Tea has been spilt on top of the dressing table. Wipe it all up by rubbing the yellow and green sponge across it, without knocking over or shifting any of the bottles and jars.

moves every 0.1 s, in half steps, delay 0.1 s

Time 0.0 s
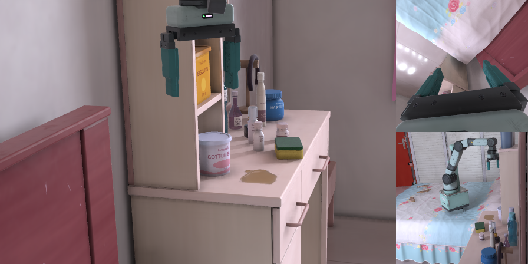C515 R500548498500600500411500455094e568495453

hold
R504502511502500501500
R510506525506502501500
R520514552513506502500
R531524579519508502500
R539530600522508504500
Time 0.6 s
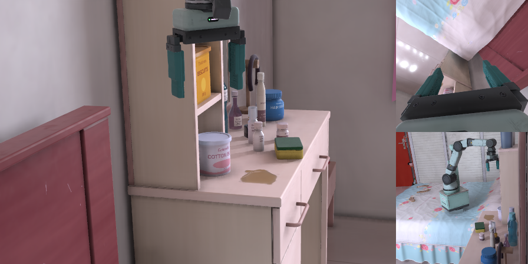C515 R503550505499600506410502457094e569494453

R544530612527510504500
R542530611527510504500
R544530612526510506500
R545532615526508506500
R544530612528508507500
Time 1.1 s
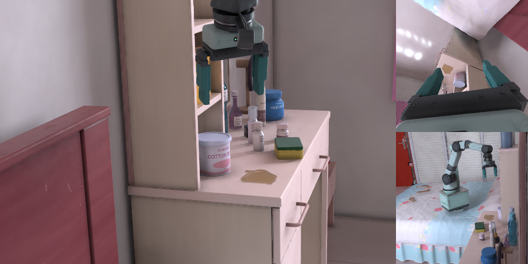C515 R514558533497596528406507466094e572495458

R542528611528510507500
R544528612528510507500
R542530611525508508500
R543532609525508508500
R543536609525508508500
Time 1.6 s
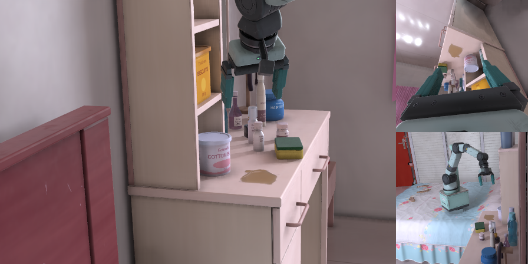C515 R525565562495587549403508475094e572497465

R540534606523508509500
R544536607523508509500
R539538603523506509500
R539542603521506508500
R539542600519506507500
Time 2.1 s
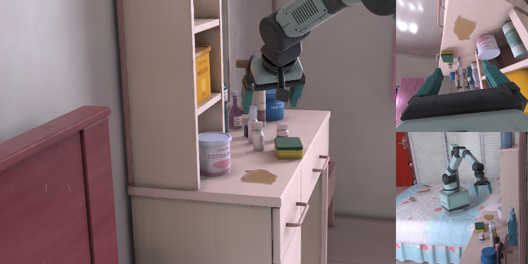C515 R536575589493575565402506483094e571505477

R539546599516504508500
R536550592514504507500
R537554591513504506500
R534556587511502505500
R534554583509502504500
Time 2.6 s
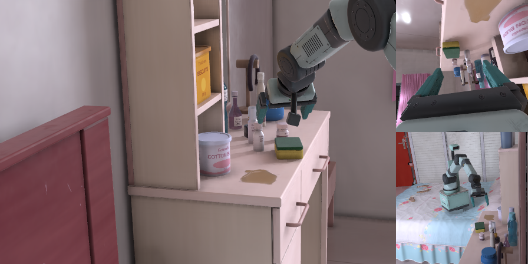C515 R546587613492566574401503487094e571520493

R529552578508502506500
R526546566506502505500
R519530544505502503500
R508516524
R502506510
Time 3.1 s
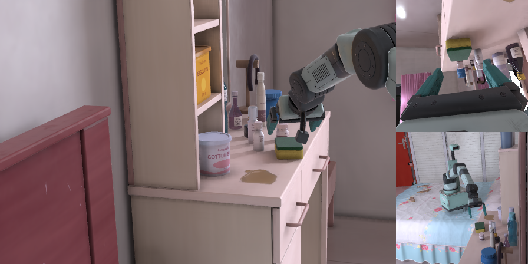C515 R553598629492562578401500489094e576537507

hold
hold
R499502502
R499512506
R499524515
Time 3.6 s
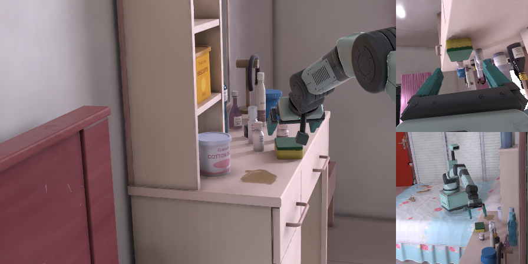C515 R553599630492562578401500489094e576539508

R500538522
R500548529
R498546528
R497542525
R499530517
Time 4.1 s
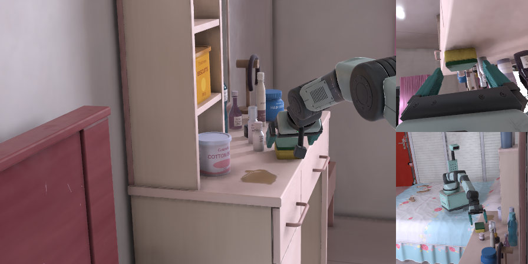C515 R553609636492562578401500489094e577552513

R499522511
R499510506
hold
hold
R500502500500500500460
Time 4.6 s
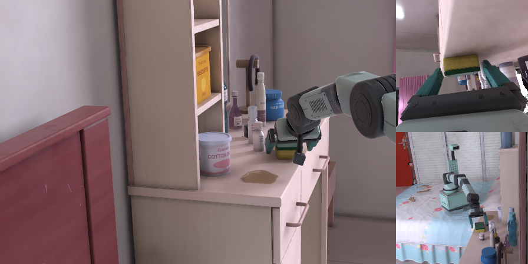C515 R553613638492562578401500489094e578560515

R500500500500500500460
R500500500500500500460
R500500500500500500463
hold
hold
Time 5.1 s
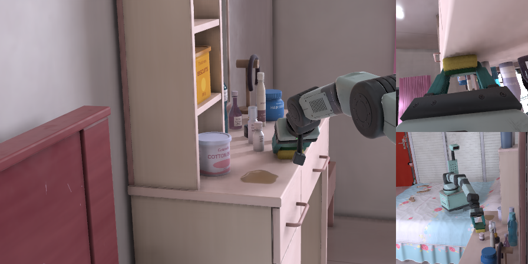C515 R553613638492562578401500489054e578560515

R500502500
hold
hold
R494504490500502500500
R489506477500504500500
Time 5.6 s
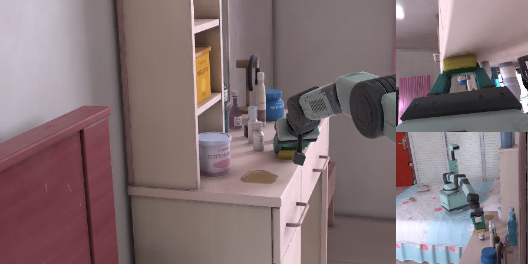C515 R553613638492562578401500489052e578560515

R479506455500506500500
R475506437500510500500
R471504426498512499500
R474504425497512501500
R476504433497510501500
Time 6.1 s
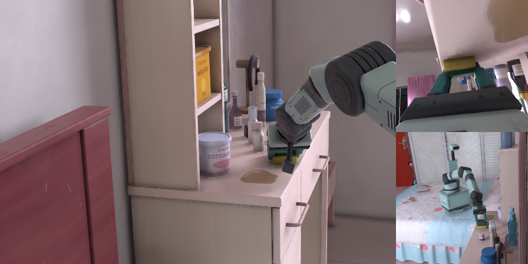C515 R547613625497561579400500497052e566547506

R477504440500510500500
R479504446498510499500
R478502448498510499500
R480502448498510499500
R478504448498508499500
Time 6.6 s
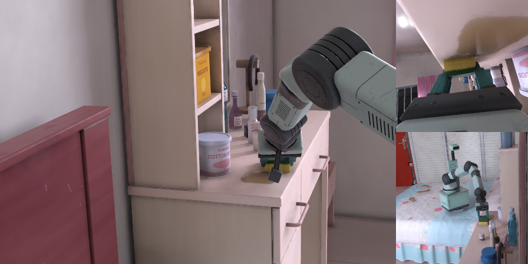C515 R542613611504561579400500505052e551540494

R480504448500506500500
R478502448500506500500
R476502449
R475504450
R474504452
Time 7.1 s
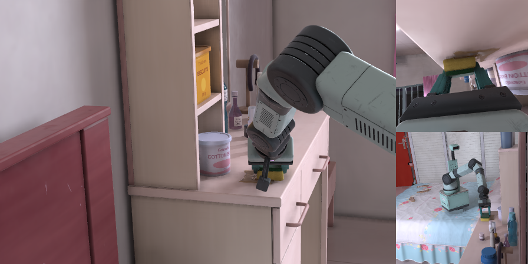C515 R536613598508561579400500510052e540538482

R472502451
R470502452
R468504456
R461504470
R458502486
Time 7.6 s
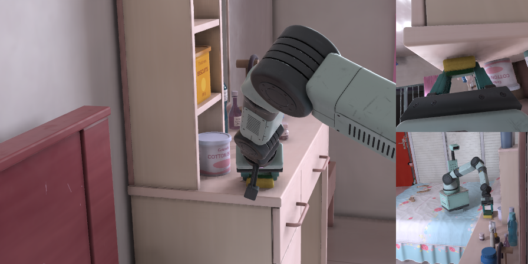C515 R530613587508561579400500510052e533537471

R460502505
R473502520
R492504536
R508502544499500502500
R521502550
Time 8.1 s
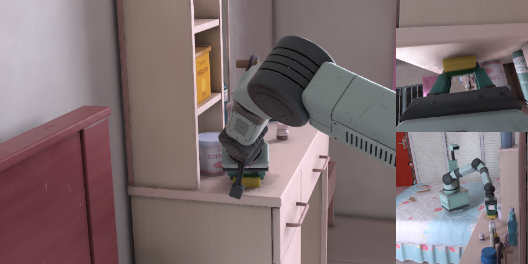C515 R523613591508561579400500510052e532540472

R524502551
R527504550
R528504549
R529504551500498500500
R533502556500496500500
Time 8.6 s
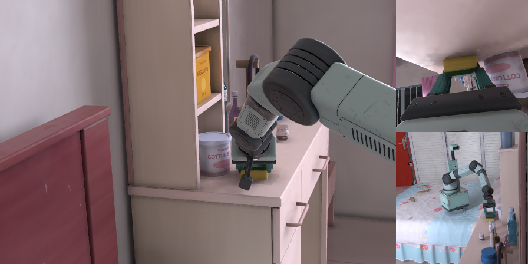C515 R529613603507561579400499510052e538543483

R540504561498492499500
R545504568498490499500
R550504572500488500500
R548504572500486500500
R551504573501486498500
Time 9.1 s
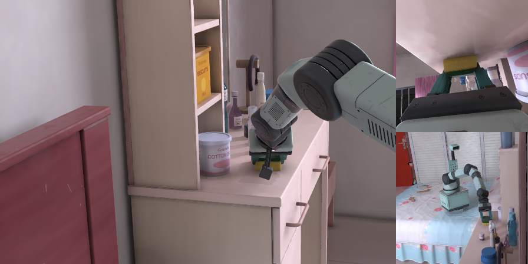C515 R539613618501562579400500502052e552545497

R551502573500486500500
R548502567500488500500
R549500565500488500500
R534500549500490500500
R527498535
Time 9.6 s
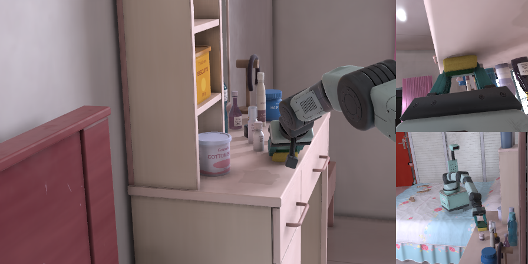C515 R550613635493562578400500491052e572555512

R512498517
R505500507503498499500
R504500502
R504500502500500500500
hold
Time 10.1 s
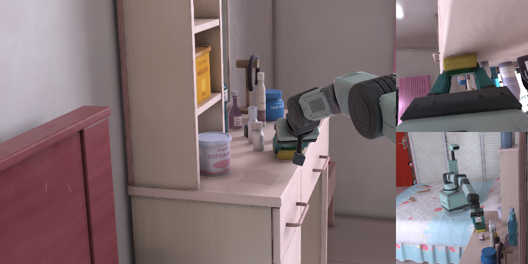C515 R552613638491561579401500489052e577560514

hold
R500502500500500500540
R500502500500500500540
R500500500500500500537
hold
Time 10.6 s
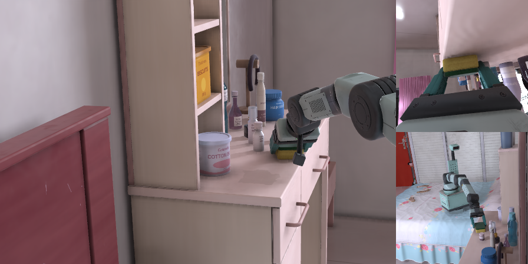C515 R553613638491562578401500489078e577560515

R500498500
hold
R500498500
R501488494
R501474485
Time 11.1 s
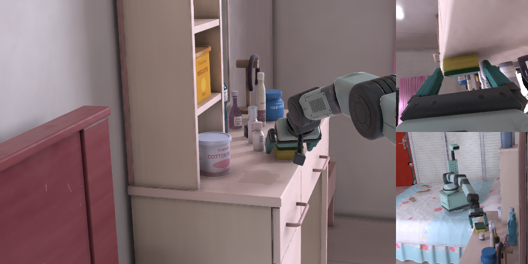C515 R553613638491562578401500489094e577560515

R502456477
R505448467
R507442457498498499500
R510448447494498499500
R514452438492498498500
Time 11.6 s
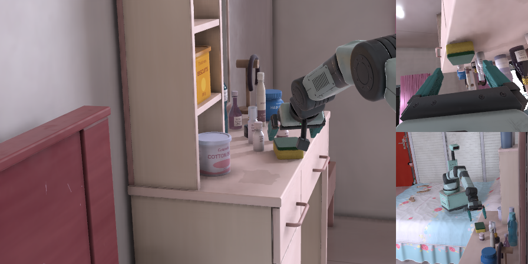C515 R554601630491562578401500488094e576542509

R515458427490498497500
R519460418487496498500
R521462415486496498500
R518470429487496498500
R512478448489498499500
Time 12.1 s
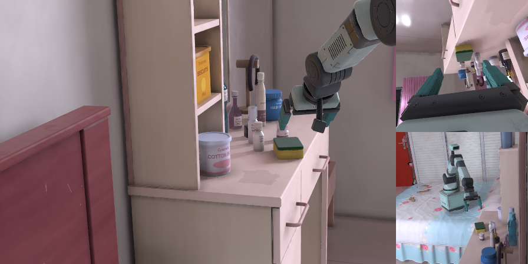C515 R558590610490569572401500486094e581519497

R507490472
R501496489
hold
hold
hold
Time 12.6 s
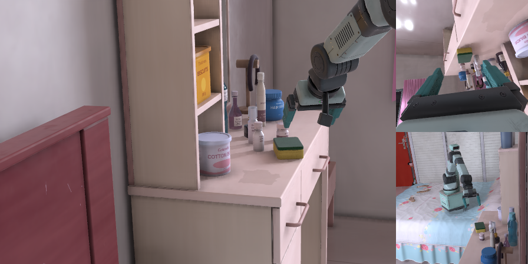C515 R559588605489572569401500485094e583513492

hold
hold
hold
hold
hold
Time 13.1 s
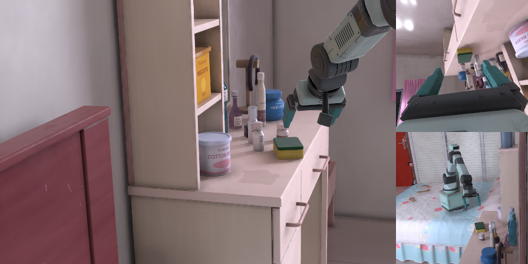C515 R559588605489572569401500485094e583513492

hold
hold
hold
hold
hold
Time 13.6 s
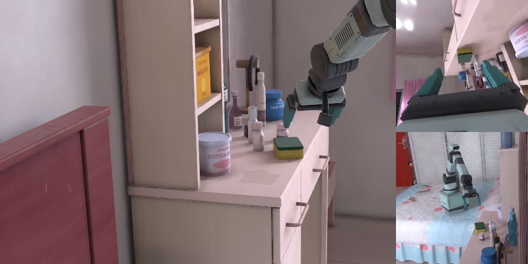C515 R559588605489572569401500485094e583513492

hold
hold
hold
hold
hold
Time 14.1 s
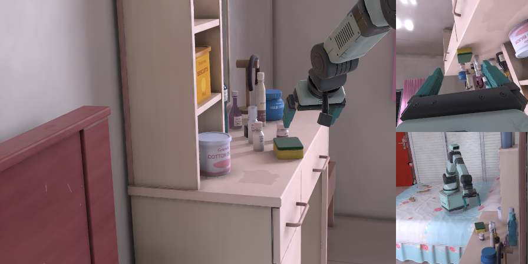C515 R559588605489572569401500485094e583513492

done
